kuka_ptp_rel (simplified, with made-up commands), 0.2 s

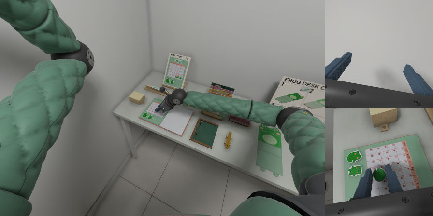R joints 48 47 -71 106 -125 45 7, 771 -128 48, 40 49 -77, 77 -64 0, 28. L joints 84 -8 2 134 -53 -90 107, 472 376 999, 58 74 32, 73 -30 -62, 110. Torso joints 791. Base. Head -12 47. Camera 142 -20 749, 66 -14 -74, -21 -98 0

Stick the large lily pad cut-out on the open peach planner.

R: PTP_REL {A1 -0.69, A2 -0.08, A3 0.00, A4 0.74, A5 -1.33, A6 0.09, A7 1.06}
R: GRIP(24.8)
